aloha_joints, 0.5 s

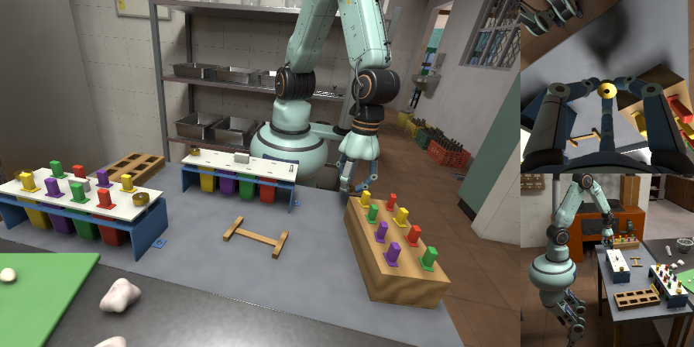R joints -36 19 121 -7 33 4, 315 244 69, 0 2 -100, 80 61 1, 23, tips 0 -20 146, 17 9 146, -16 9 146. Torso joints 280. Base. Camera 947 177 383, -86 -24 -45, -31 95 8
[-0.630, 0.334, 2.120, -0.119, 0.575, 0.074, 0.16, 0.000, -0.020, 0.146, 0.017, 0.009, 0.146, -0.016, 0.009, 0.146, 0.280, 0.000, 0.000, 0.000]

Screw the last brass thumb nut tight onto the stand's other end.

[-0.492, 0.193, 2.148, -0.090, 0.687, -1.060, 0.06, 0.000, -0.006, 0.139, -0.002, -0.001, 0.135, 0.004, -0.002, 0.134, 0.280, 0.000, 0.000, 0.000]
